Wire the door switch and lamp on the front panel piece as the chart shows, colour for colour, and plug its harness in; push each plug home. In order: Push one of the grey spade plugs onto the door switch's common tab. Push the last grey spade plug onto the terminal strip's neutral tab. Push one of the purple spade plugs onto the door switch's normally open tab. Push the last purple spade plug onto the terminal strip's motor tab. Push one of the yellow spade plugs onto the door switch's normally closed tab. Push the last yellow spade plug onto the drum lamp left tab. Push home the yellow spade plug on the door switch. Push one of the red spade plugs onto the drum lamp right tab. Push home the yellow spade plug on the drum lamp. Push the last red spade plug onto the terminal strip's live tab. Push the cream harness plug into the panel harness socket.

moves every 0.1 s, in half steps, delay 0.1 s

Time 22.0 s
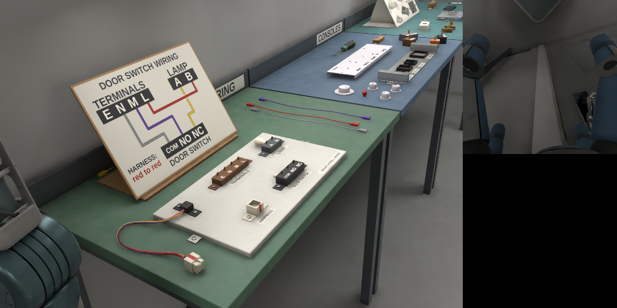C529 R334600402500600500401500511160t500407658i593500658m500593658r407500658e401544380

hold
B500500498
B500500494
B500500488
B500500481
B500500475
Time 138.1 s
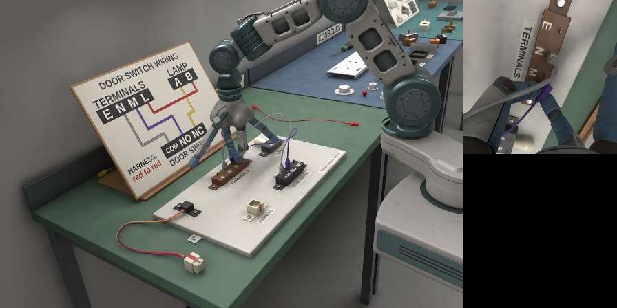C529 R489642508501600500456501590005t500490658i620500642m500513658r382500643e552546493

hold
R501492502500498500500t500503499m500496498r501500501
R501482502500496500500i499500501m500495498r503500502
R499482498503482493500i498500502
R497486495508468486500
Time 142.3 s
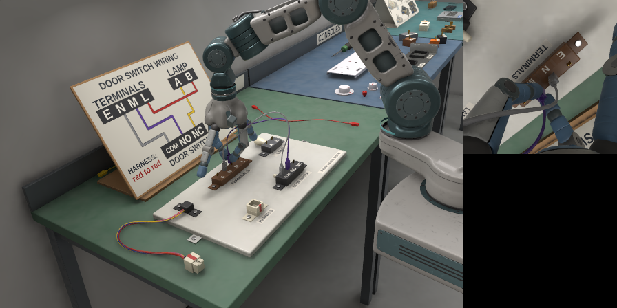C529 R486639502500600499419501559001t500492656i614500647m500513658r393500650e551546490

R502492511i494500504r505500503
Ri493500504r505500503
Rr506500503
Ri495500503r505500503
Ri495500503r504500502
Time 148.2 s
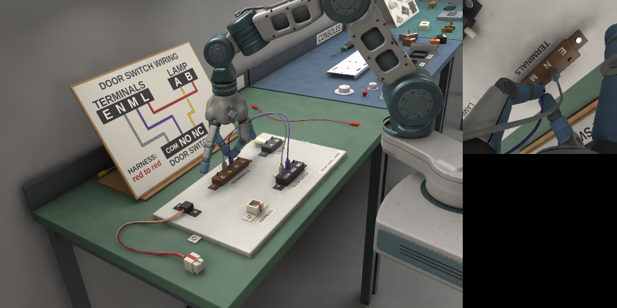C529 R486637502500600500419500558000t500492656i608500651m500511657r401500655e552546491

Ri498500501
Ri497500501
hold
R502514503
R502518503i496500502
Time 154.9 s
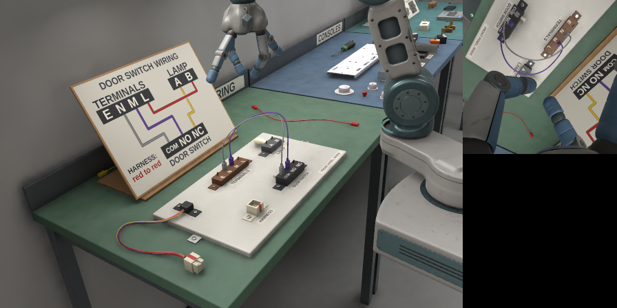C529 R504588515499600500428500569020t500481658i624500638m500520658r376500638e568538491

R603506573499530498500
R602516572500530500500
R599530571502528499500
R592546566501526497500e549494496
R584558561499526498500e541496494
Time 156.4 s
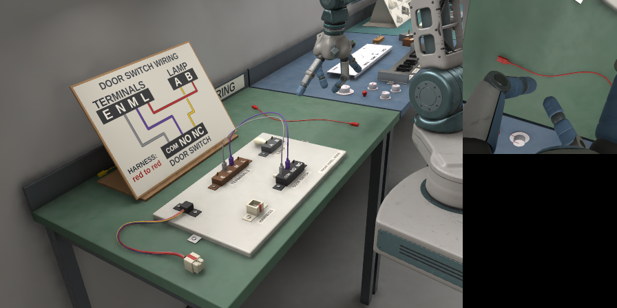C529 R558623574495599514441486579020t500481658i624500638m500520658r376500638e597538506

R412510586537498510500
R409510586537496510500
R407512587538496512500
R409512588538496512500
R405512583535494511500
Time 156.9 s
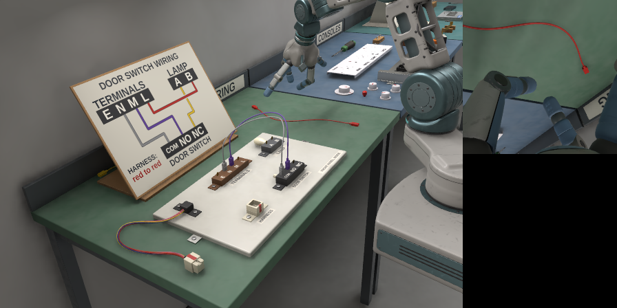C529 R538626595487590541441460570020t500481658i624500638m500520658r376500638e586542512

R397514574532494511500e442540535
R389520556530494510500
R381526535525496511500
R375528522520496509500
R379526517515496510500
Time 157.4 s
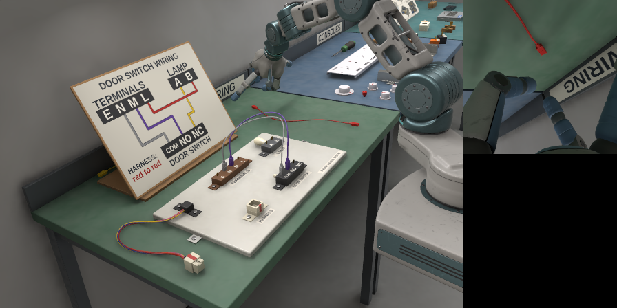C529 R510632611478577560442440555020t500481658i624500638m500520658r376500638e569553521

R394524515514496508500
R406520510514496508500
R421516506511498507500
R438512505508498505500
R453508503505498504500
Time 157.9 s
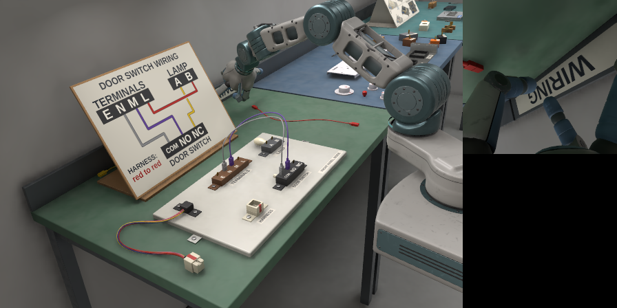C529 R487637615472569567445431547020t500481658i624500638m500520658r376500638e551566523

R469506503505498504500
R484502500
hold
R499500498500500500500
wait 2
R492508498
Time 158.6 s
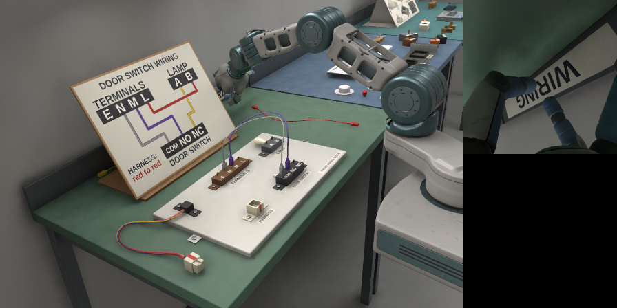C529 R481639616470567568445429545020t500481658i624500638m500520658r376500638e547570523

R479520496
R476526496
R482522497
R488516500
R491516501
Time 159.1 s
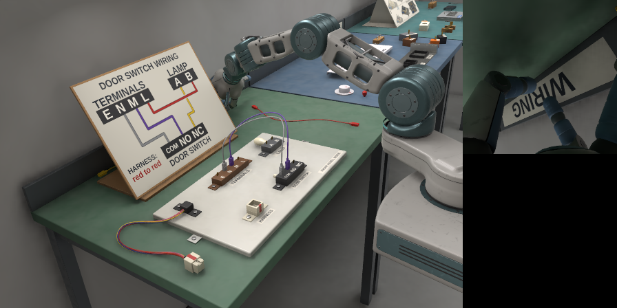C529 R477643615470567568445429545020t500481658i624500638m500520658r376500638e543574523

R496512500
R500508500
R503504501
R507504503500502500500i501500500
R514502503499504498500
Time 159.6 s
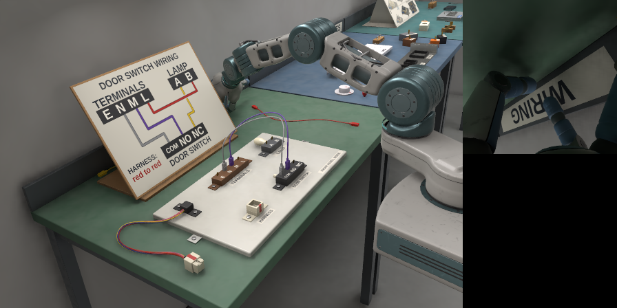C529 R476646615470567568446429545020t500481658i624500638m500520658r376500638e542576524

R522500505499506498500i499500502
R530500507499508498500
R535502507498510497500i498500502
R542500503495512496500i499500501
R547500497495516496500
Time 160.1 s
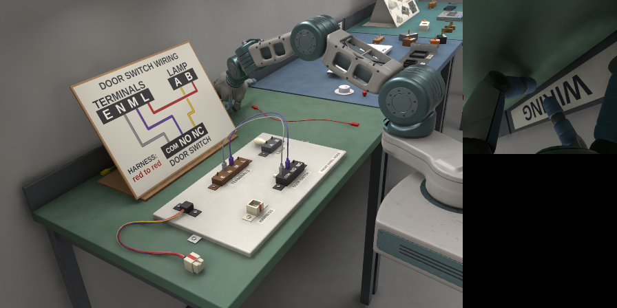C529 R482646617475568569448430549020t500481658i625500637m500520658r376500638e544574524

R549502489494518494500
R546500479494518494500
R545500475492518495500
R544498473492518495500i499500501
R543500471490516495500
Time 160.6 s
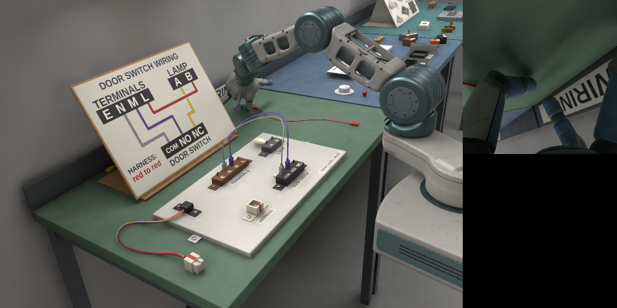C529 R495646613488573568454435561020t500481658i625500638m500520658r376500638e546569522

R541502468490516495500
R540500469491514496500e514482489
R540500469491512496500e515482491
R540500469491512496500e515482491
R535498469491512496500
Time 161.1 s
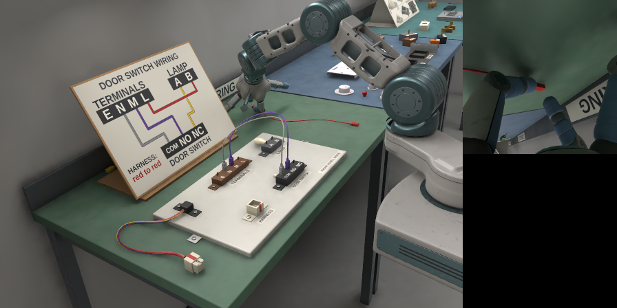C529 R507647605499578562461442572020t500481658i624500638m500520658r376500638e549563519

R534500468491510496500
R533500470491508496500
R535500472492506498500
R536500474492506498500
R535502472492504498500
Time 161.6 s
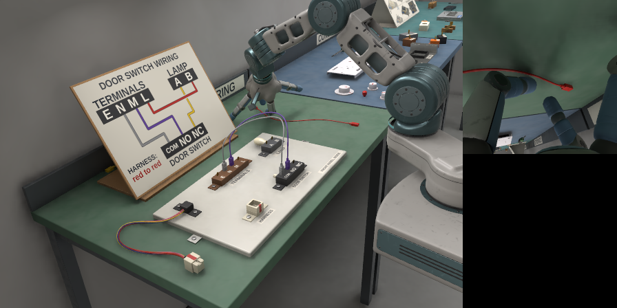C529 R516646597506583556466449579020t500481658i624500638m500520658r376500638e553557516

R530502472493502500500
R531500474495502499500
R535500477495504499500
R534500475495502499500
R534500475495502499500
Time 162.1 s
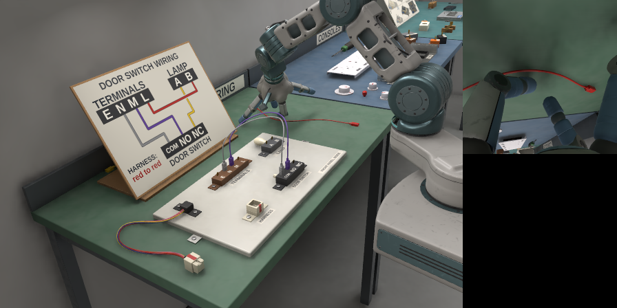C529 R525647589509586551468454583020t500481658i624500638m500520658r376500638e559552514

R534500475495502499500
R531502474495502499500
R532500476493500500500
R532500476493500500500
R534500475495502499500
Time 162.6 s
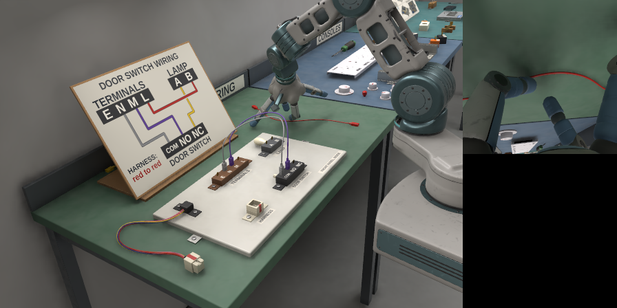C529 R534647583510588547468458585020t500481658i624500638m500520658r376500638e566547511

R534502475495502499500
R532502476495502499500
R532500476495502499500
R527500479
R521500485497500499500
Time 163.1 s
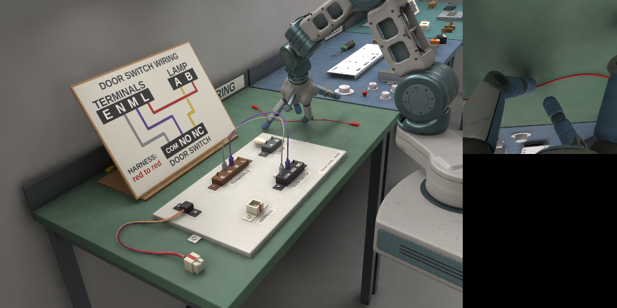C529 R543647575511590542469463587020t500481658i624500638m500520658r376500638e574543508

R512500493497500499500
hold
hold
R494494506
R488486512503498501500
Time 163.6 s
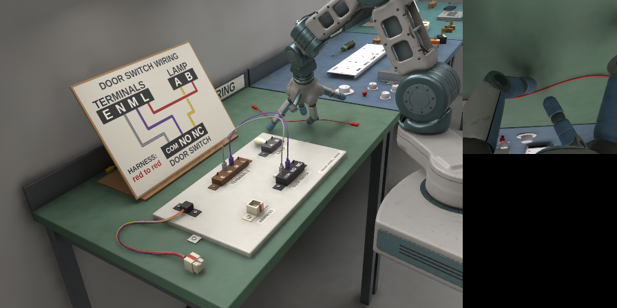C529 R545647574511590541469464588020t500481658i624500638m500520658r376500638e575543507

R477476521505494501500
R468468531507490503500
R452464543511486503500
R436468553515482505500
R424478556518480506500
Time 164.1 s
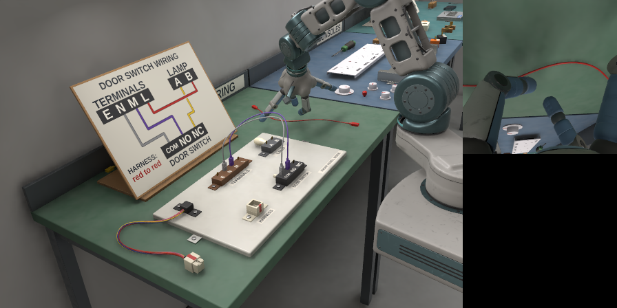C529 R538641581507588546464459584020t500481658i624500638m500520658r376500638e573543508

R421488555518478506500
R418494554520478506500
R417496555521478508500
R417496555520478509500e473536526
R417498555518476510500
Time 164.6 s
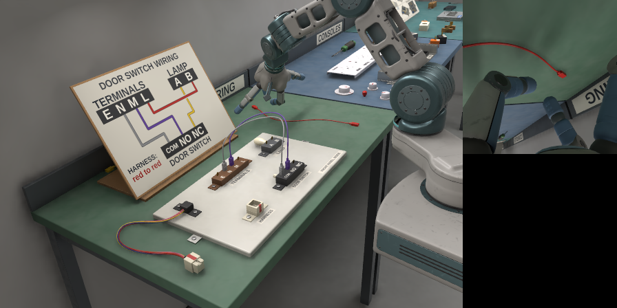C529 R517637596492580560452444568020t500481658i624500638m500520658r376500638e564549513

R417500555518478510500
R414502552518480510500
R421508543512484509500
R432512534509490506500
R446512526505494504500
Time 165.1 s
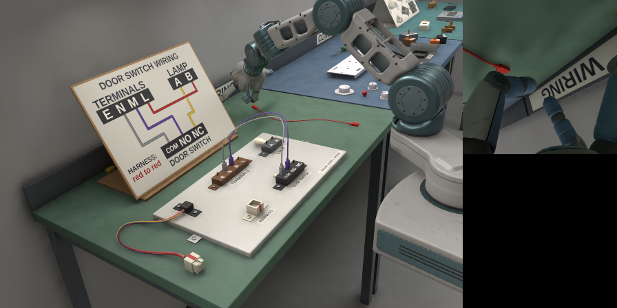C529 R494637610475569567446432550020t500481658i624500638m500520658r376500638e555560520

R454512516504494502500
R470508511504496502500
R482506509
R490502503
hold
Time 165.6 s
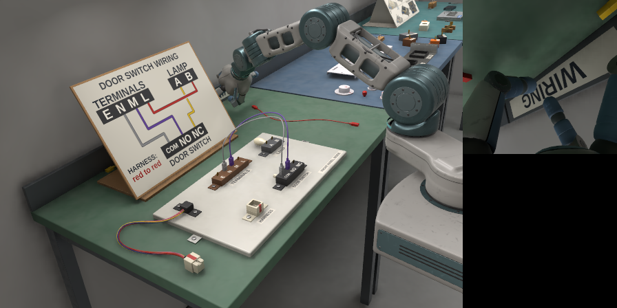C529 R484639615471567569445430545020t500481658i624500638m500520658r376500638e548568523

hold
hold
hold
R487512498
R476522496
R475526497
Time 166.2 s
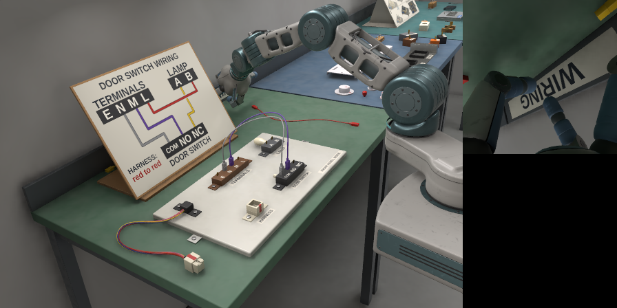C529 R483640615471567569446429545020t500481658i624500638m500520658r376500638e547569523

R483522499
R490518499
R493514500
R496510500
R500508500
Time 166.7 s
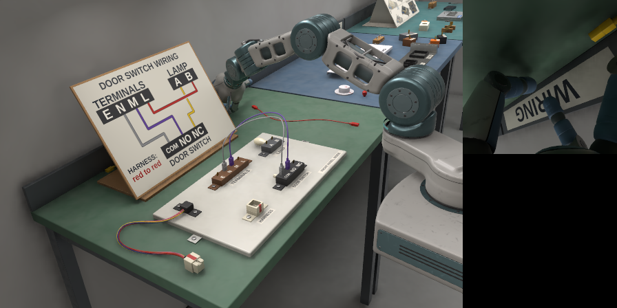C529 R478646614471567569445429545020t500481658i624500638m500520658r376500638e543574523

R505504501
R508500502500502500500
R515498505499504498500
R522500505497506499500
R531500509497508499500
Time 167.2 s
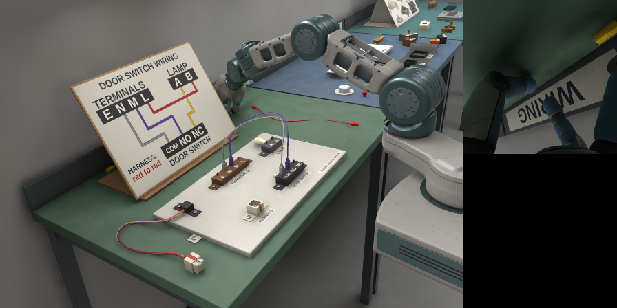C529 R480647615472567569446430546020t500481658i624500638m500520658r376500638e544574523

R538500509497510499500
R547500504495516496500
R556500496492520495500
R560500483490524495500
R564500471489526493500
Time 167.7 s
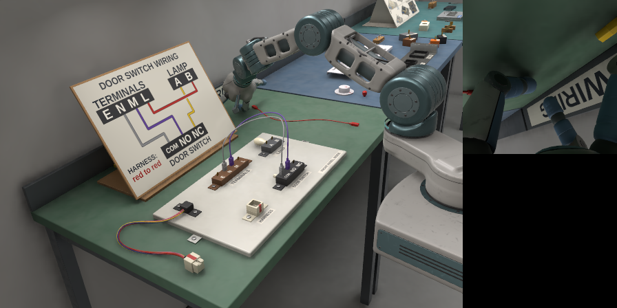C529 R491647616481570569451433555020t500481658i624500638m500520658r376500638e546571523

R561500461487526494500
R557500456487524494500
R555500455487520494500
R550500456485516495500
R548500459485514495500
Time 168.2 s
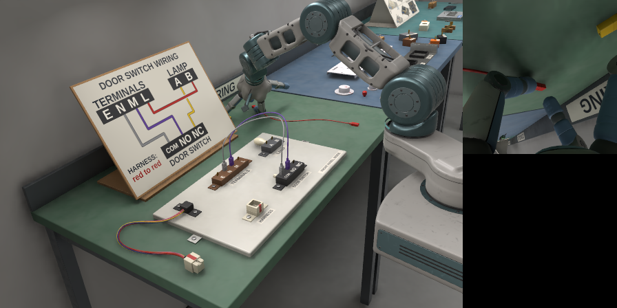C529 R507647606499578563461442572020t500481658i624500638m500520658r376500638e549563519

R548500459488512496500
R545502459488508496500i501500499
R546502460489506497500e532478490
R546502465492506498500i502500498e534478491
R545500466492504498500
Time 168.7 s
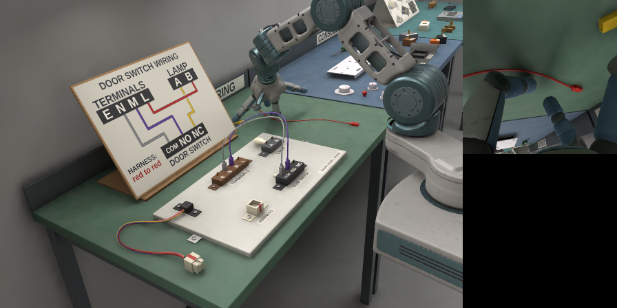C529 R520648595507584554467451581020t500481658i625500638m500520658r376500638e555556516

R543500467492502498500i499500501
R543502467492500498500
R546502468492502498500i499500500
R545500466492502498500
R545500466492502498500
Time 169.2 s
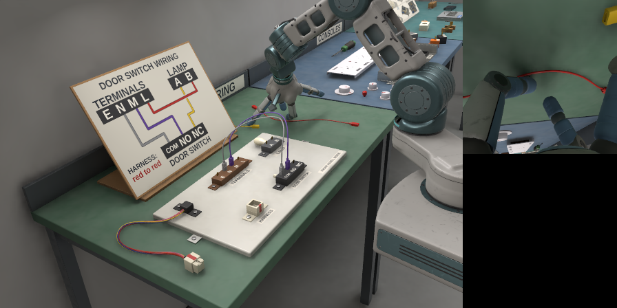C529 R532648586509587548468457585020t500481658i625500637m500520658r376500638e564549513

R545500466
R543502467495502499500i499500501
R538502470492502498500
R529500478i500500499
R519500486
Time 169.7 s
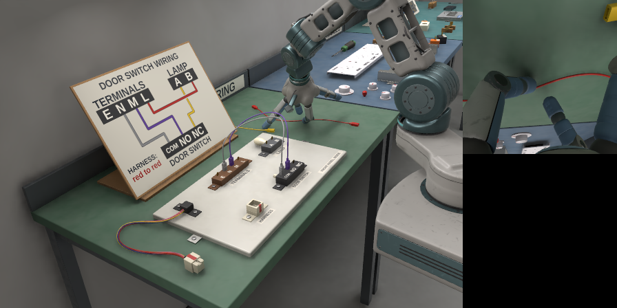C529 R544648577511590543469462587020t500481658i625500637m500520658r376500638e573544509

R509500492497500499500
Ri499500501
hold
hold
R500488500
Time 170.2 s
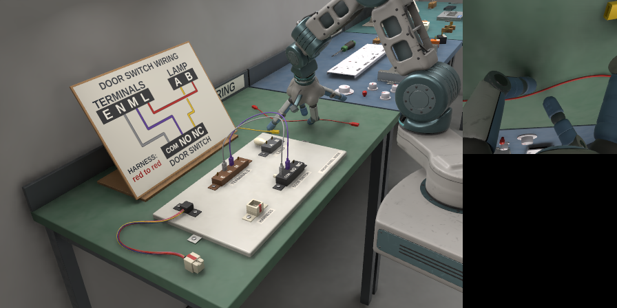C529 R546648575511591541469464588020t500481658i625500637m500520658r376500638e575543508

R500476500
R497456499500494500500
R495442499498484501500
R487448494491458501500
R478464490487430501500
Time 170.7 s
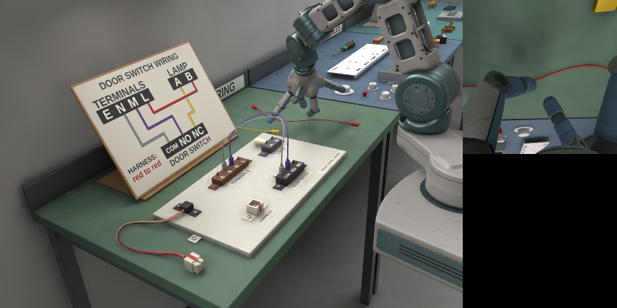C529 R545640574509591541464464586020t500481658i625500638m500520658r376500638e579540505

R471480487483412499500
R466490486484406496500
R464496487484402493500
R462500488483400492500
R462500488486400488500
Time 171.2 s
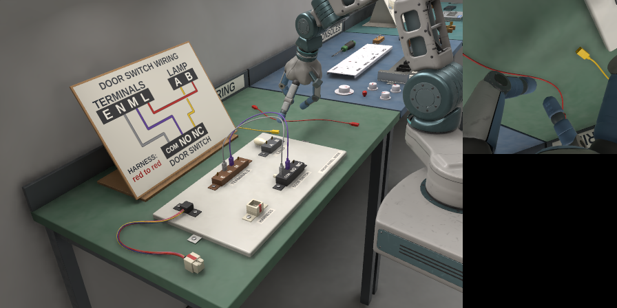C529 R537634571486596525412476540020t500481658i624500638m500520658r376500638e589539506

R462500488489402486500
R458500485492402484500e467532539
R458502485495402484500
R461504486498404485500
R461506486502410485500
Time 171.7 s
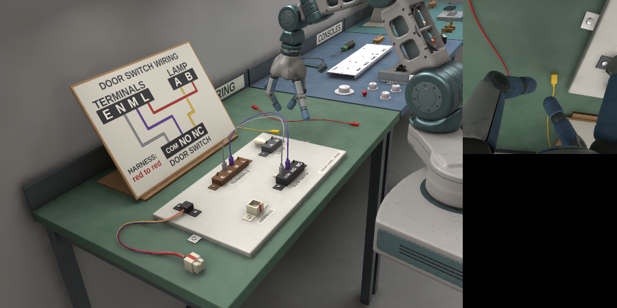C529 R526634566489599500416491447020t500481658i624500638m500520658r376500638e579547517

R466510486505422485500
R473516486505434490500
R482528490503454493500
R490538495502472496500
R495534499
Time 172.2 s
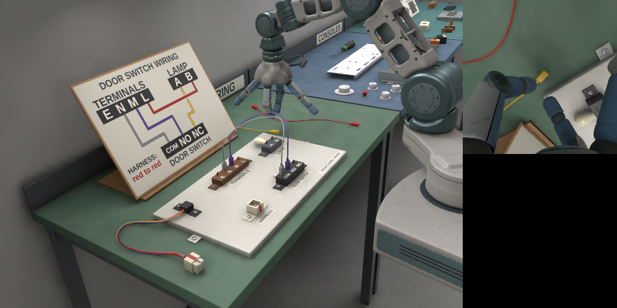C529 R519638563499600499458499409020t500481658i624500638m500520658r376500638e571551517

R500524500502498499500
R500510500
R500502500
hold
hold
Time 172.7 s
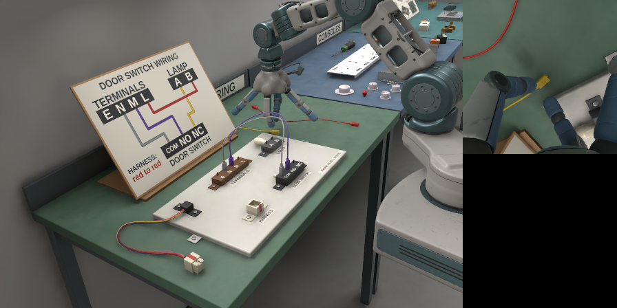C529 R519644563500600500463501407020t500481658i624500638m500520658r376500638e569553518

R500508500
R499518498
R499528498
R499532498
R500526500
R502516499
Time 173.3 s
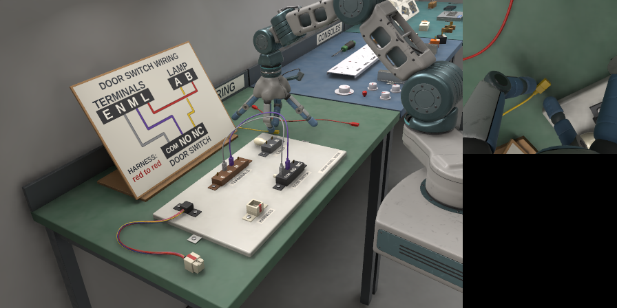C529 R518650562501600500463500407020t500481658i624500638m500520658r376500638e567555519

R500508500
R500504500
hold
R500504500500498500500
hold
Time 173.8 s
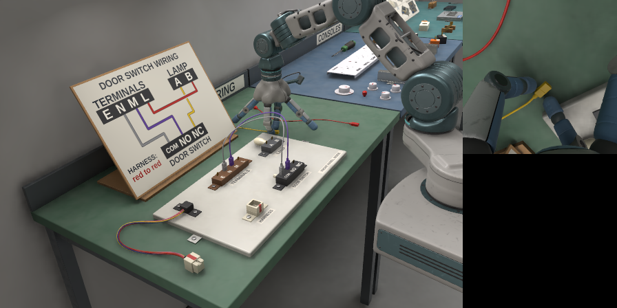C529 R518651562500600501463501407020t500481658i624500638m500520657r376500638e567555519

hold
Rt500505500m500495500
hold
Rt500505500
Rt500505500m500495500
Rt500505500m500495500
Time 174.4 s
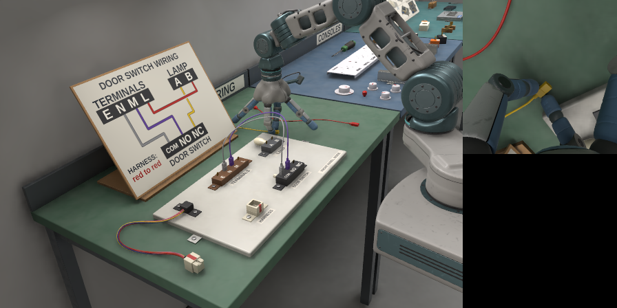C529 R518651563500600501463501407011t500485658i624500638m500515657r376500638e567555519

Rt500501500m500499500
Rt500501498i498500501m500498498r502500501
Rt500501498i497500502r502500502
Ri497500503r503500503
Ri497500503r504500504
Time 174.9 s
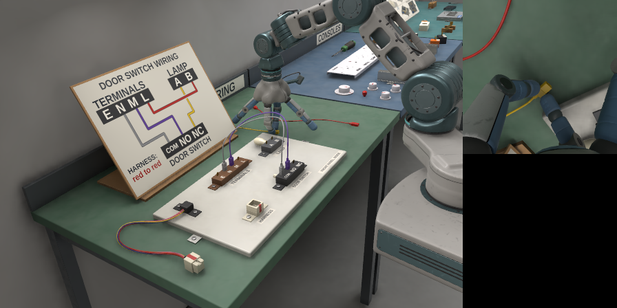C529 R518651562500600501463501407008t500487657i623500639m500514657r377500639e567555519

hold
Ri497500503r501500501
hold
hold
R501498502498500492500i501500499
R505490504493498485500
